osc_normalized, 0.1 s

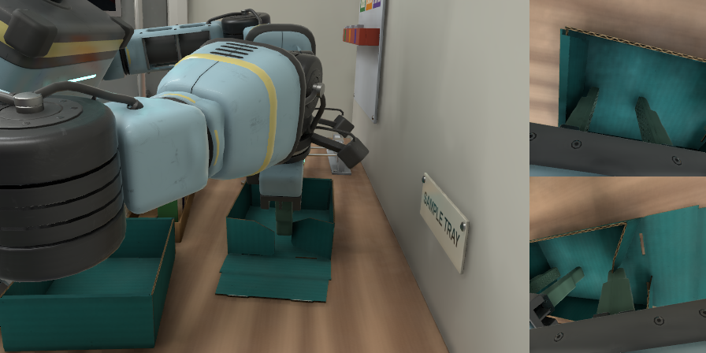R 490 -100 875, 2 37 -93, -4 -93 -37, 0. L 490 18 854, 1 0 -100, -6 -100 0, 50. Base. Camera 500 -756 1124, -5 96 -27, 100 6 2

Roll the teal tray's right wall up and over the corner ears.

[-0.013, -0.030, 0.108, 0.000, 0.000, 0.000, 0.99, 0.000, 0.000, 0.000, 0.000, 0.000, 0.000, 0.08, 0.000, 0.000, 0.000]
